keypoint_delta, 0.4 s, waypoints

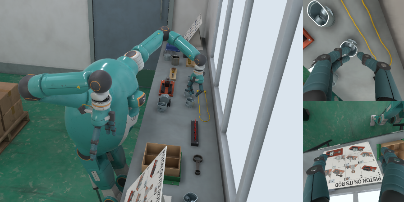R -136 646 843, 0 100 0, 29 0 96, 126, tips 0 -75 146, 12 74 147, -12 74 147. L 319 884 1705, -2 100 8, 74 7 -67, 17, tips 0 18 146, 12 -17 147, -12 -17 147. Base. Camera 982, 2 49 87, 100 -5 0

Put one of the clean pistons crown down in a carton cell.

Ri500500500m500500500 L501500496511500517488500497t500500500i500500500m500500500
